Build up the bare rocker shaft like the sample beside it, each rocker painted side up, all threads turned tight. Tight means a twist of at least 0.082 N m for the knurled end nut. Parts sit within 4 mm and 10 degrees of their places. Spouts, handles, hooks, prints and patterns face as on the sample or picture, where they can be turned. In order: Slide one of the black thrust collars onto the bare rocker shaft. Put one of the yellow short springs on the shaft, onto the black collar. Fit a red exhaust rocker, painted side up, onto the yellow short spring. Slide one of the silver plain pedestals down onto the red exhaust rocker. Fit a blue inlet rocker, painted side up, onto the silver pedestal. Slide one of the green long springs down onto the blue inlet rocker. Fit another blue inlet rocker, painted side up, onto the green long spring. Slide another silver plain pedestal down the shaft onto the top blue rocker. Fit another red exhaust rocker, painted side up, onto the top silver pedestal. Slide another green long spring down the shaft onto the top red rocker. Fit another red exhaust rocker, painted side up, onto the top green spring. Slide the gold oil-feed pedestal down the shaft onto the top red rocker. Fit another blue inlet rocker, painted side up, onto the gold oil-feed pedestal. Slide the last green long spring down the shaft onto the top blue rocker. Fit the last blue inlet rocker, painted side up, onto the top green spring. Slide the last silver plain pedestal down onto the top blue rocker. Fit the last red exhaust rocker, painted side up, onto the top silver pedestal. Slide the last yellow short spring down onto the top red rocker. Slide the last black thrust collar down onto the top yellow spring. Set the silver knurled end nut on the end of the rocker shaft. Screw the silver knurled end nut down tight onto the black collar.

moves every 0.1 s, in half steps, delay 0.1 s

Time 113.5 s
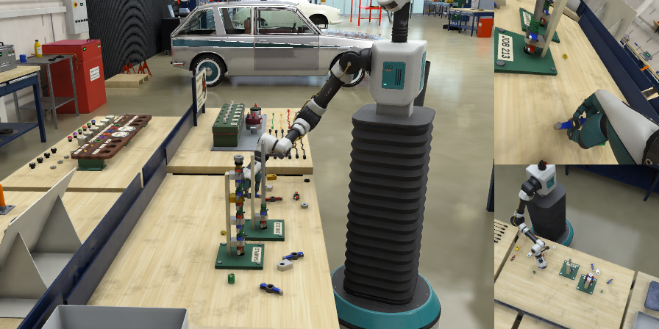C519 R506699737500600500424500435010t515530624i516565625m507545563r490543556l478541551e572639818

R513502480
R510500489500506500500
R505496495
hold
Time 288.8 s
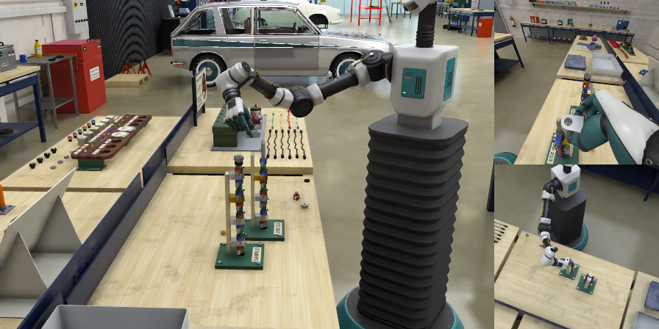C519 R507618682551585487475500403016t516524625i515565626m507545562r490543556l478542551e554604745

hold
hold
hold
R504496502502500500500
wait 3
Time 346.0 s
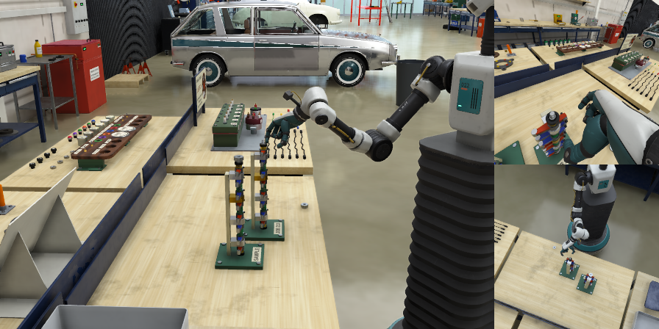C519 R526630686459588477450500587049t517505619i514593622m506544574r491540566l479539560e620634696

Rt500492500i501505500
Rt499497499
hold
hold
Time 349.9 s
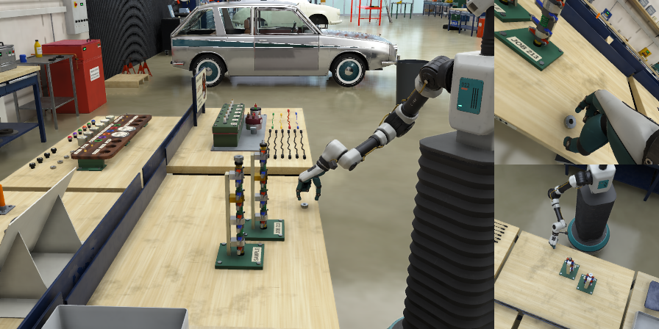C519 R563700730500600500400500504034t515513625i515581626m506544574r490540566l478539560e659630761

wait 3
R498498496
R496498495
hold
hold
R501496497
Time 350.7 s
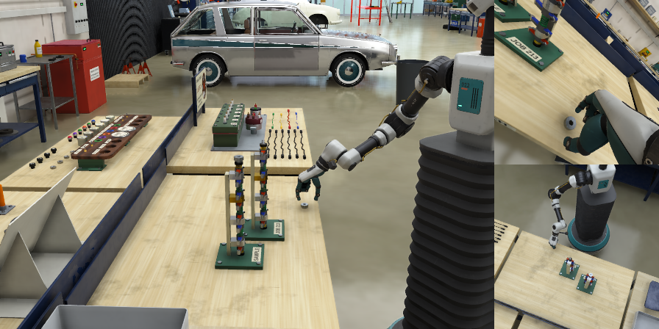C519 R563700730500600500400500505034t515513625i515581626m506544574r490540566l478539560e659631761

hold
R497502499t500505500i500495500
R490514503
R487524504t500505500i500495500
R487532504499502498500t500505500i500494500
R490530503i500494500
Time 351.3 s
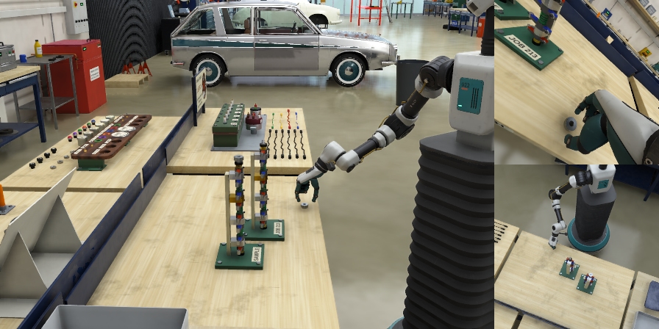C519 R561702731500600500400500504028t515517625i515576626m506544574r490540566l478539560e658632759

R494524501t500504500i500493500
R498512501t500505500i500493500
Rt500505500i500493500
Rt500505500i500493500
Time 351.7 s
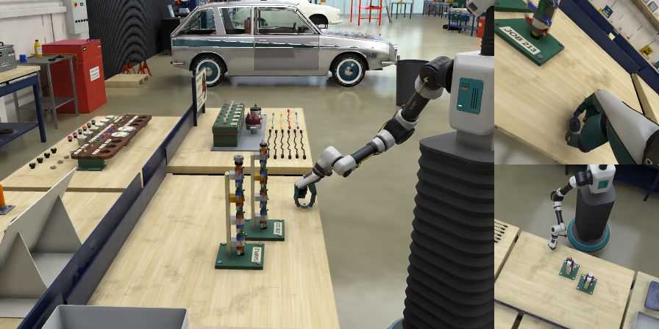C519 R560707731501600500400501505019t515522625i515569626m506544574r490540566l478539560e657636755

Rt500501499i500496499
Rt500506499i501493498m500500499r500500499l500500499
Rt500511497i501490496m500500497r500500497l501500497
Rt501514497i502488496
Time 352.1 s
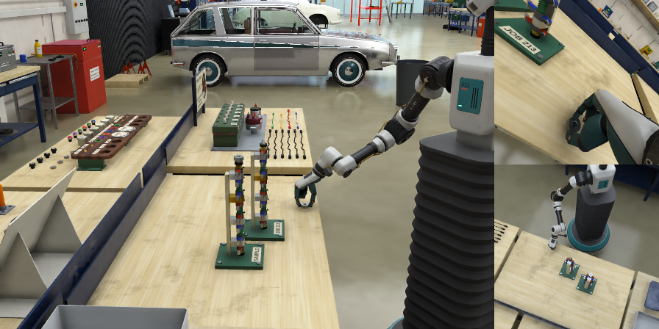C519 R560708731501600500400501505017t515523625i515565626m506544574r490540566l478539560e657636755

Ri501489497m500500497r500500497
Rm500500497r500500497l501500498
Ri501488497m500500497l500500498
R501488497m500500497r500500497l500500498
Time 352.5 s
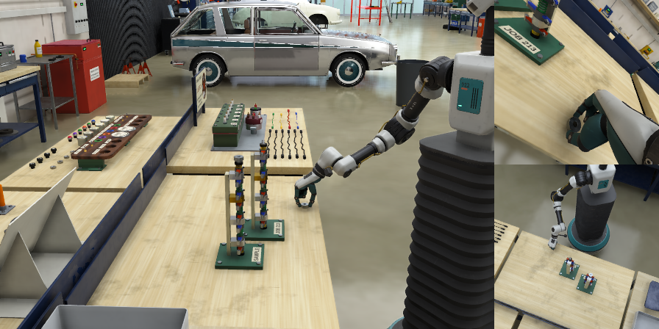C519 R560708731501600500400501505015t515525624i515565625m506544570r490540562l479539556e658636754

R501478497m500500497r500500497l500500498
R499458498
R496440495500498500500m500500497r500501498l500501498
R488420488500494500500
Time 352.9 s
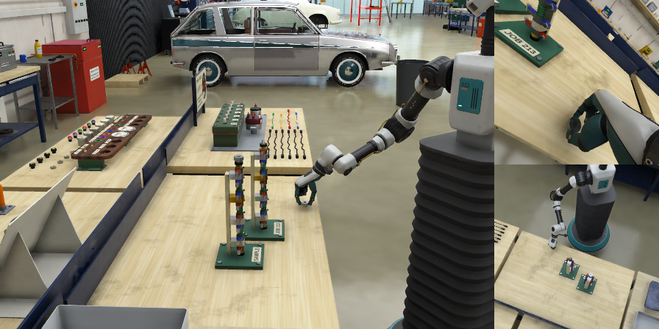C519 R560704731501600500400501505015t515524624i515565626m506544567r491540559l479539554e657634757

R480410481500488500500m500500497r499501498l500501498
R468402471500480500500
R458400465502476499500
R453398458502472499500m500501499r500502499l500501499
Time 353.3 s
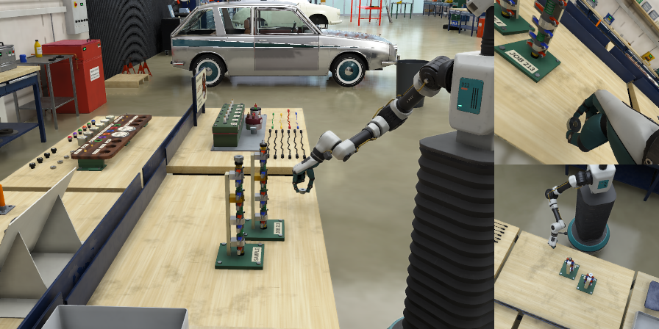C519 R556688728500600500400500498015t515524624i515565626m506544563r490541557l479541552e651623766

R449398456500470500500
R449400456500470500500
R447402455500470500500
R445402451500470500500
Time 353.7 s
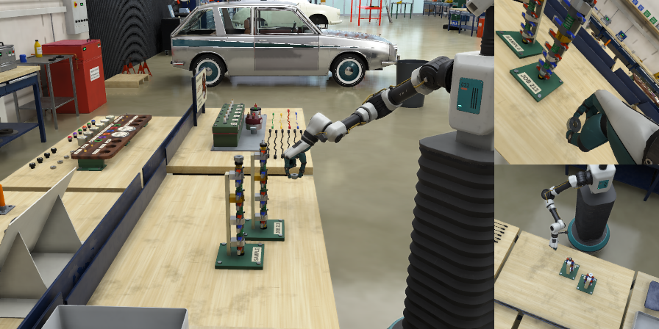C519 R547670721500600501402501479015t515524624i515565626m506545562r490542556l478542551e639612768

R445406451498470501500
R447406450498468501500
R445404451500468500500
R446406448501468502500
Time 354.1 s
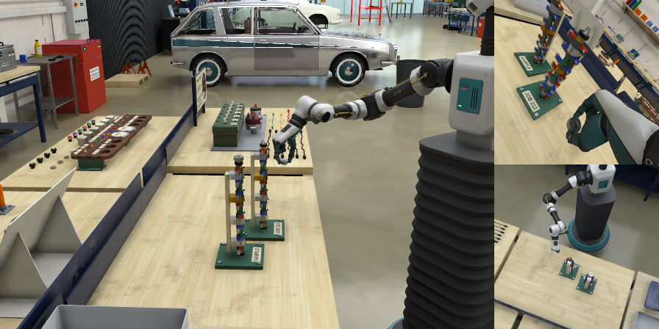C519 R536652712500600500408500460015t515524624i515565626m506545562r490543556l478542551e628614760

R447408446501468502500
R447410441501468502500
R451414440500468500500
R455424440500470500500
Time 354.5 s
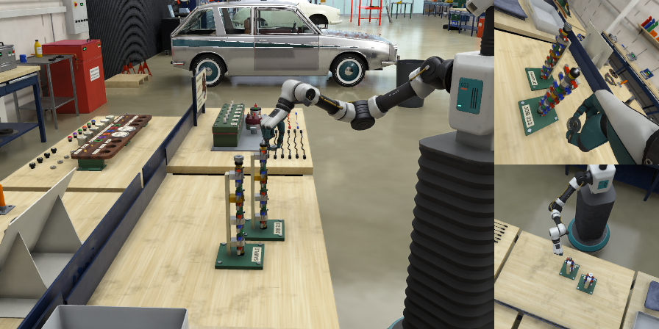C519 R525635702500600500419500441015t515524624i515565626m506545562r490543556l478542551e614617740

R462436445501474502500
R468446449501478502500
R475456454501482502500
R482464462501486502500
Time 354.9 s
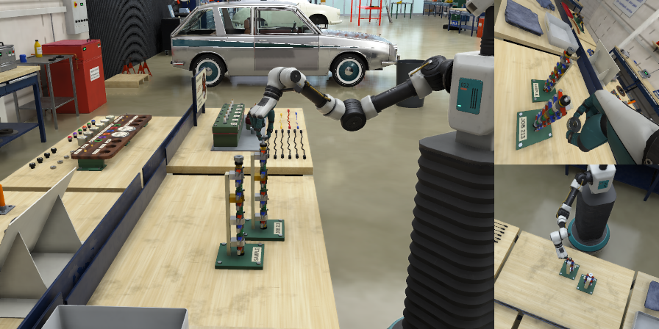C519 R517623691500600500431500427015t515524624i515565626m506545562r490543556l478542551e602611720

R487472469501488502500
R492480479
R498486487500496500500
R502492495
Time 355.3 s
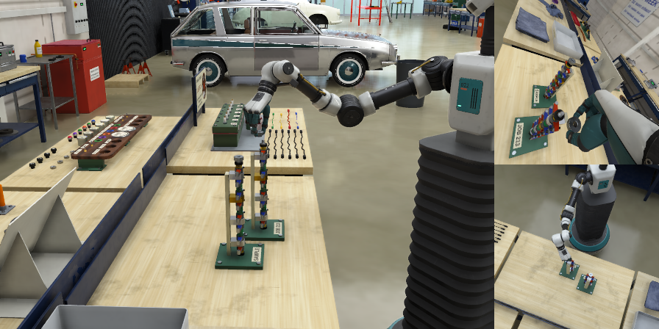C519 R513618685500600501438500422015t515524624i515565626m506545562r490543556l478542551e597605711

R503494496t500512497
hold
hold
hold
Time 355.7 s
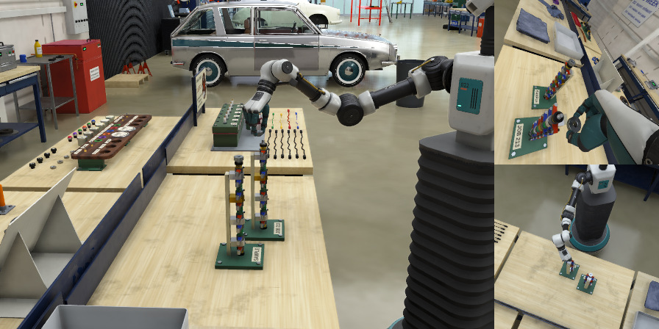C519 R513617684500600501438501421015t515525624i515565626m506545562r490543556l478542551e597604710

hold
hold
R507494501
hold
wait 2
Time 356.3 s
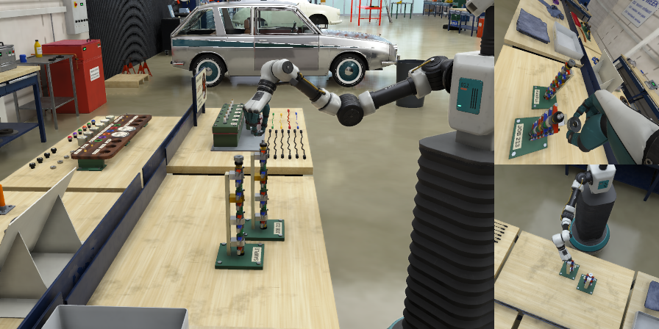C519 R513617684500600501438500421015t515525624i515565626m506545562r490543556l478542551e597604710

hold
R504496500498498501500
hold
hold
hold
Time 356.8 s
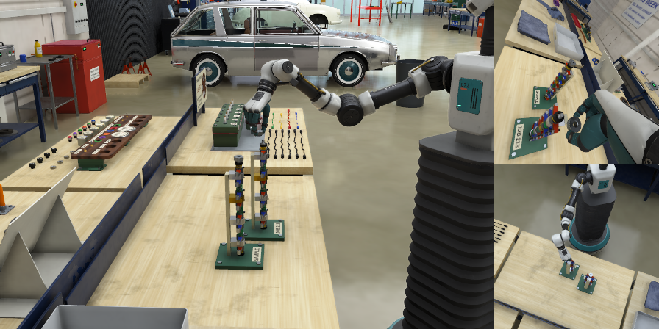C519 R514617684500600500439500421015t515525624i515565626m506545562r490543556l478542551e597604711

R508496489
R515496477
R520498468
R522500467
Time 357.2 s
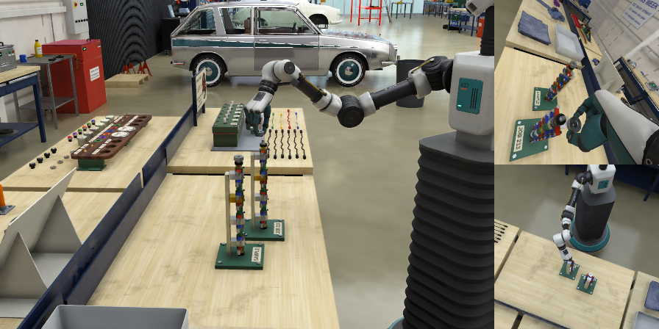C519 R515617682500600500439500421015t515525624i515565626m506545562r490543556l478542551e597605710

R516502474
R512504483502500499500
R505506493
R504510498
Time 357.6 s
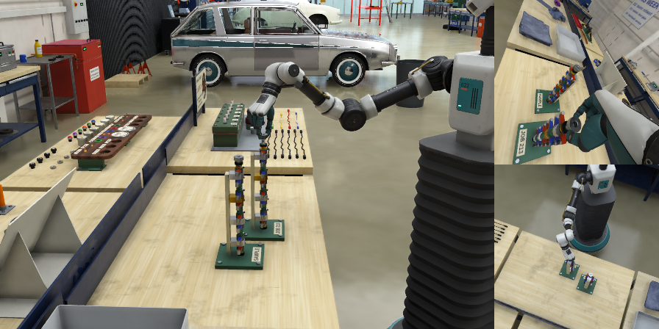C519 R517618677500600500439500421015t515525624i515565626m506545562r490543556l478542551e599608708

R503510501
R504506500
hold
R504498500501504502500
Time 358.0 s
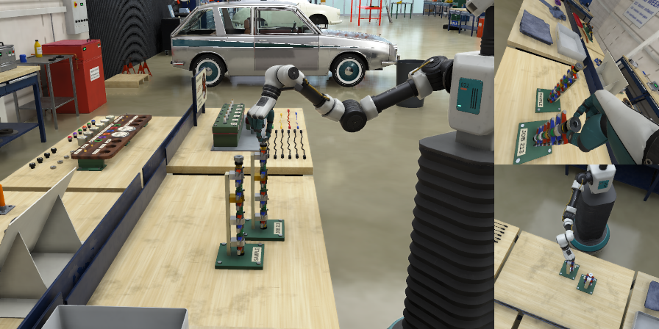C519 R517621677500600501439501421015t515525624i515565626m506545562r490543556l478542551e599609708

R504496498500514500500
R504496498500528500500
R502496499500554500500
R502496499500576500500
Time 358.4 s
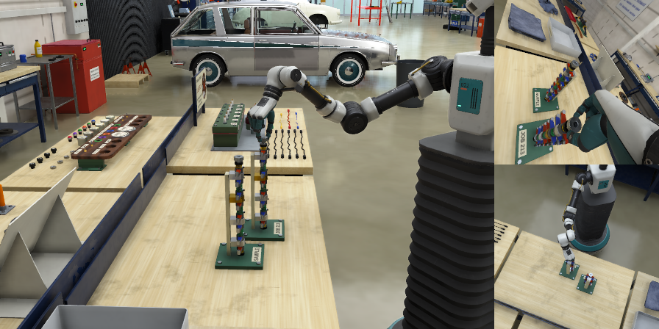C519 R517621677500600500429500429015t514525624i515565626m506545562r490543556l478542551e600611708

R501496497500598500500
R501496497500614500500
R502496499503620501500
R500496500502622499500
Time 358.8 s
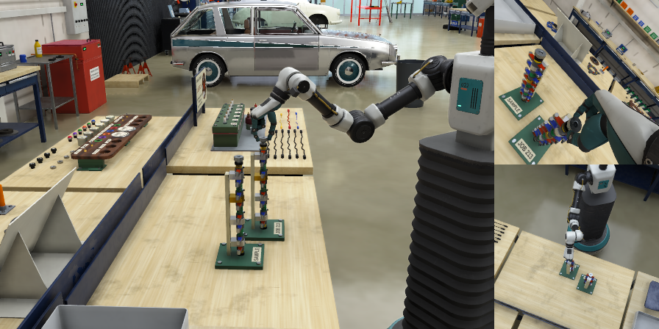C519 R517621677501600500401500488015t514525624i515565626m506545562r490543556l478542551e604617699

R500496500502622499500
R502496499502622499500
R503496501503610501500
R503496501503590501500t503512498
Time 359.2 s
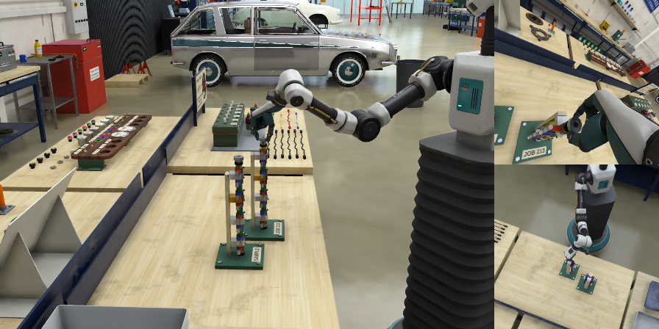C519 R516621678501600500422501563015t514525624i515565626m506545562r490543556l478542551e604612682

R504496500502556499500
hold
R504496498
R504496498500500500500
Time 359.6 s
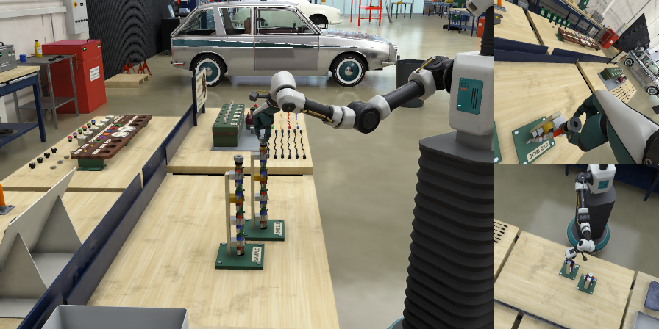C519 R516621678501600500447500585015t515525624i515565626m506545562r490543556l478542551e602603676

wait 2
Rt501509498i501490497
Rt500503499i500497499
Rt500499500i500501500
Rt500497500i500503500
Rt500495500i500504500
Rt500492500i500509499m500499505r500500503l500499504
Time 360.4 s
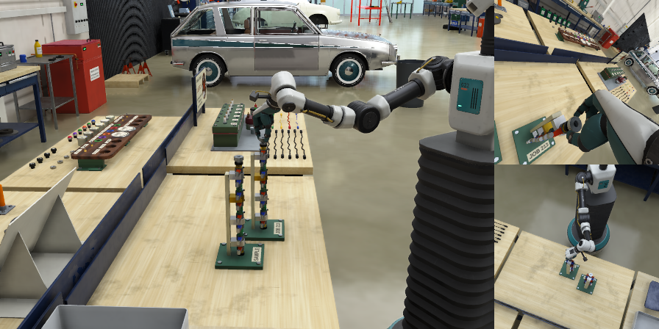C519 R516621678501600500447500585017t514524624i515568626m506545562r490543556l478542551e602602675

Rt500496500i500507500m500499506r500499504l500499503
Ri500504500m500500506r500498507l501498506
R504496498t501501500m500500506r500499504l500499503
R510496493m500500506r500500504l500500503
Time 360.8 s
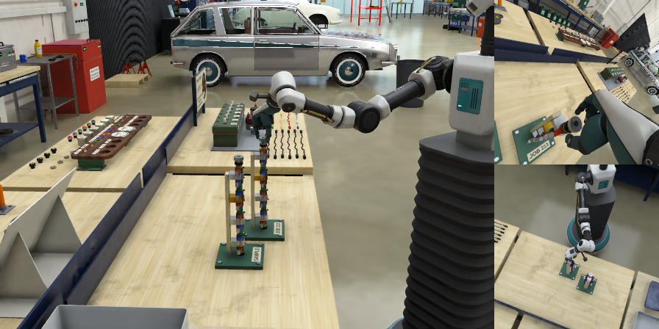C519 R516621678501600500447500585027t514518624i515576626m506544568r490541560l478540555e602602675

R519496489500498500500r500500502l500500502
R528496493500490500500r500500502
R532496502500480500500r500500502
R536496505500474500500i500497500r500500502l501500501
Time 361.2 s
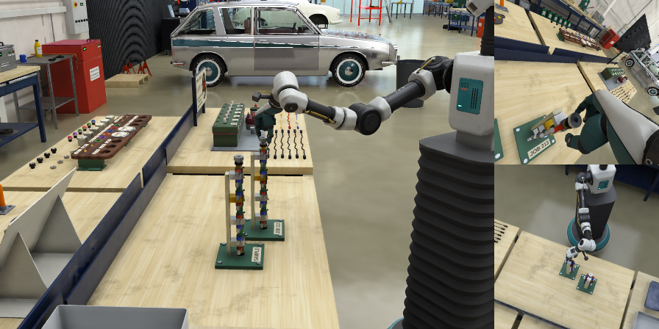C519 R518621677501600500445500584026t515519624i515577626m506544574r490541564l478540558e603605675

R536496500500472500500r500499501
R533496491500472500500i501496499r500499501
R530498483500472500500i501496499
R523498480500472500500i501496499
